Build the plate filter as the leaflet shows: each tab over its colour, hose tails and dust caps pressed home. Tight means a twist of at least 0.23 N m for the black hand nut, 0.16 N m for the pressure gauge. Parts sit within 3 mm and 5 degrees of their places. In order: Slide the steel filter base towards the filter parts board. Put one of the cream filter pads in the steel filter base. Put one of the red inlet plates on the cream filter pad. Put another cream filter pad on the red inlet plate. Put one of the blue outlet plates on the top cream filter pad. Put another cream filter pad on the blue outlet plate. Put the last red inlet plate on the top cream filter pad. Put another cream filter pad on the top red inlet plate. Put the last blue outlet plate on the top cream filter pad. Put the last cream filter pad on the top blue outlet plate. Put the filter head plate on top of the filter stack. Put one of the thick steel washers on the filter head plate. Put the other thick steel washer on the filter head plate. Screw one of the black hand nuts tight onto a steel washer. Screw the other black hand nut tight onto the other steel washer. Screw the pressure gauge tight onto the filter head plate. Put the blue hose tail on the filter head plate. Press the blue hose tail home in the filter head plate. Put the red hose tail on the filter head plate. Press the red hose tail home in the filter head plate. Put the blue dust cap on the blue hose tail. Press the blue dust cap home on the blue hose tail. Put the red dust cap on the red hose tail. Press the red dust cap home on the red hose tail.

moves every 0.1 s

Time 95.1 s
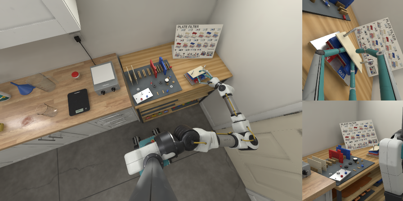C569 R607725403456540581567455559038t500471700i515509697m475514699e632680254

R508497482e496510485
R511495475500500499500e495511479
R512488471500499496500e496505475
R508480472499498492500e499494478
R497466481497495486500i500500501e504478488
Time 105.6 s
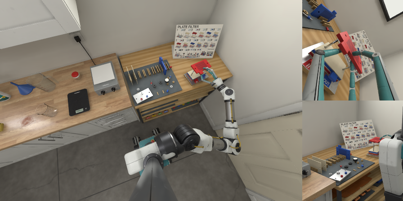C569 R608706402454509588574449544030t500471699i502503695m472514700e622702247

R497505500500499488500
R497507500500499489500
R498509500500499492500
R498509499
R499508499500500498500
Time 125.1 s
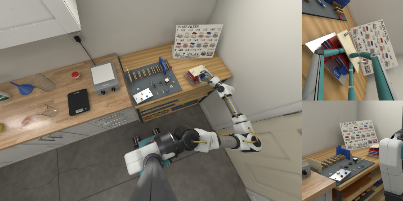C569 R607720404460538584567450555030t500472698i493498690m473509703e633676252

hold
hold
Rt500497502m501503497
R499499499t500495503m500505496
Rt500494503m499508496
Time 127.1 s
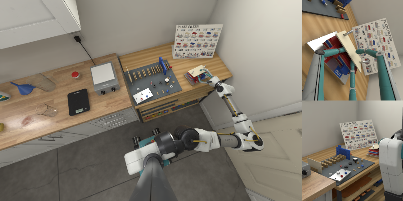C569 R607721404460540583567450556037t500471699i514511698m475514700e633674252

R509496480
R512494472500500499500
R510486471498498494500
R504477475496496489500e500489483
R488464489494492481500i501499501e505472500
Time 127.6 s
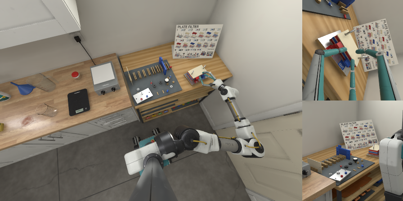C569 R611719395461543582564448557037t500471699i514511698m475514699e632674244

R472456503492489475500e509461520
R455456519491487472500i501499501e509460544
R442462531491486472500e507466562
R433469539491486474500e502474577
R428474543492486477500e496480586
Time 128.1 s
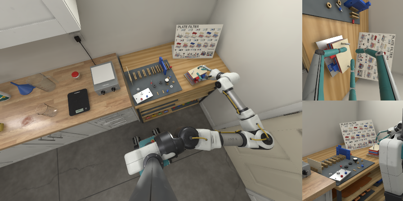C569 R596705401467564569533439572038t500471699i515510699m475514699e635660259

R425478544491486478500
R424481544491484478500
R423484542489481476500
R422487539487478474500
R421490535484473473500
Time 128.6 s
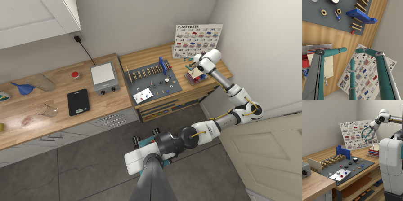C569 R568700416475581553497445583038t500471699i515509699m475514699e627654296

R420493532482469472500e430480607
R419496529479465472500e415475603
R419499526477463473500
R421504523476463476500
R426509521478466481500
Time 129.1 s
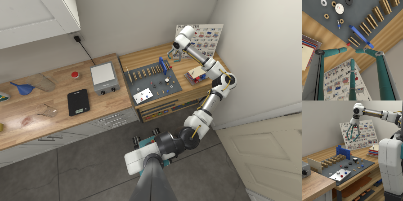C569 R540700426491598519444479580038t500471699i515509699m475514699e595645335

R440511515482473486500
R456511510488481491500
R475508504493489495500
hold
hold
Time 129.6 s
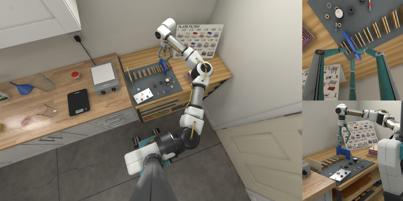C569 R525704429502600500423501564038t500471699i515509699m475514699e569643348

hold
hold
hold
R499506498
R499515498
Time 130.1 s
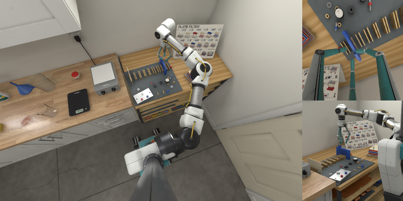C569 R524705429502600500423501564038t500471699i515509699m475514699e569643348

R500529497
R501539497e505516499
R500541496
R499536497
R497525497
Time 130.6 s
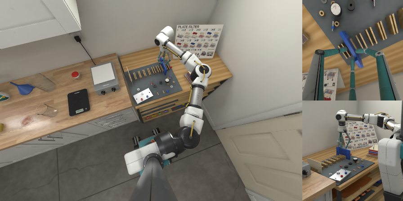C569 R524719429502600500423501564038t500471699i515509699m475514699e570649349

R496514497
hold
hold
R499499497501500500500
hold
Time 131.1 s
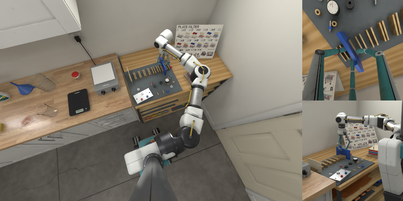C569 R523723429502600501423501564038t500471699i515509699m475514699e570651349

hold
hold
R499498499i488492499
Ri478486490
Ri478487490
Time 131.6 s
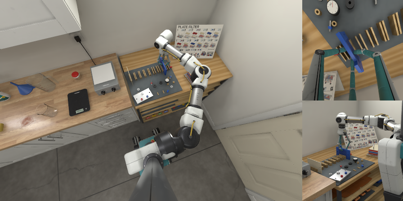C569 R523723428502600501423501564031t500471699i506503697m474514700e571651348

Ri479488488m501501500
Rt500503500i478488488m503503500
Rt500504500m504504500
Rt500506500m506505500
Rt500508499m507506499
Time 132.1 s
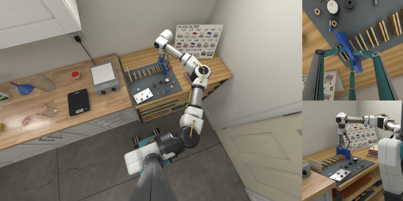C569 R523723428502600501423501564030t500470700i504502696m474514700e571651348

Rt500509499m508507499
hold
hold
hold
hold
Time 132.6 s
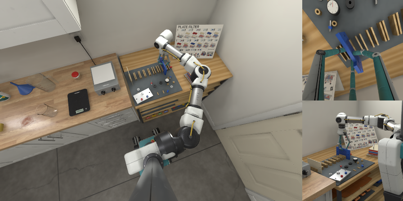C569 R523723428502600501423501564029t500472700i504503696m474515700e570651348

hold
R499498497
hold
hold
hold
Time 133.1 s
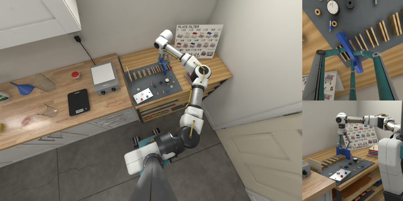C569 R523723428502600501423501564030t500472700i504504696m474516700e571651348

R499493498
R500486498501500501500
R500471497504500502500
R503457495508501504500
R512447489513505508500
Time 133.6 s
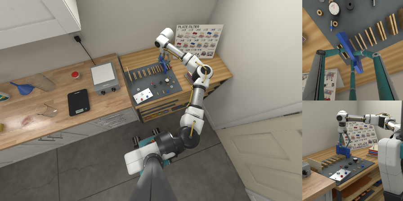C569 R523717428501600504423498564030t500472700i504504696m474516700e574649347

R523445482517511511500e565490468
R540453474518518514500e580496454
R553463466517524516500t500497499m504498499e587505440
R564473461515528518500t500496498m505496498e587511430
R570478457513531520500t500496498m508497498e583514420
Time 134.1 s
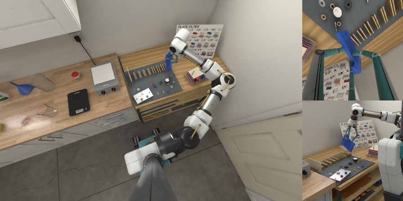C569 R537700421488595528442470576030t500468699i501501695m471510700e603648329

R573482456512531522500t500501498m513503498
R573485457512531524500t500505499m517509498
R574489460513529526500t500510501m518512498
R575494464514527528500
R576499470516523530500
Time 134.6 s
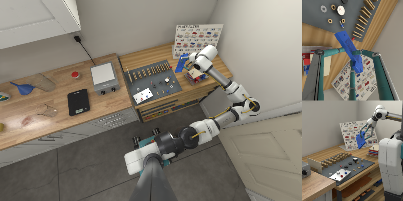C569 R565694408475582552490445583029t500470700i504502696m475515700e629654293

R576505475518520532500e525520392
R576511481521517534500e514525400
R573516485522516536500
R568521489522514537500e497541432
R561525492521513538500e490558450
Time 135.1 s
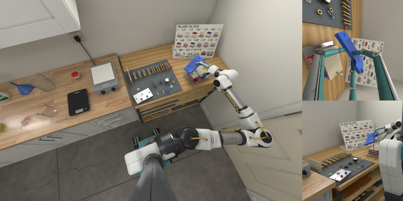C569 R590696403461554574532433567029t500471700i504503696m476515700e635663255

R549528494519512538500e483576468
R536530496516509537500
R522525498512506531500
R512518499509503524500
R504509499506501515500
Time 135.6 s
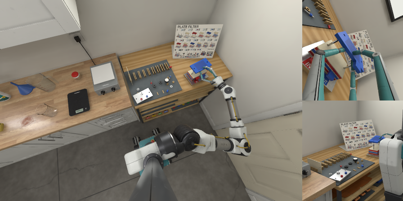C569 R607705402455513588572447545029t500471700i504503696m476515700e626692246

R501504499
Rt500500499m499499500
Rm499498500
Rt500502498m500498500
Rt500505498m508504499
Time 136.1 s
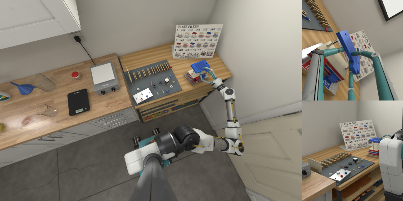C569 R607706402454508589575450543031t500468699i500501694m469509700e624698247

Rt500508498m514510498
Rt500509499m518512498
hold
hold
hold
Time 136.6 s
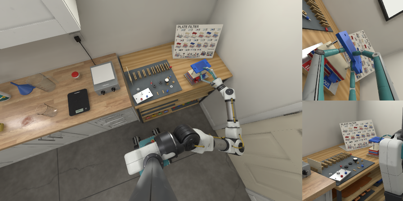C569 R607706402454508589575450543029t500472699i502503695m473515700e624698247

R499500499500500496500
R499502499500500493500
R500506500500500490500
R500509500499500490500
R499511500499500492500
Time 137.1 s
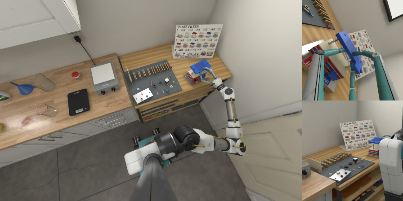C569 R608708403455512589571444543029t500472699i502503695m473515700e625696247

R499511499
R499508499
R499506499
hold
hold
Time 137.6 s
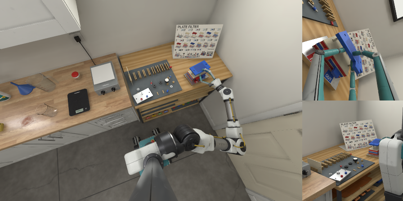C569 R608712403455514588569442544029t500472699i503503695m473515700e625696247

hold
hold
R499497499
R499495499
R499491499
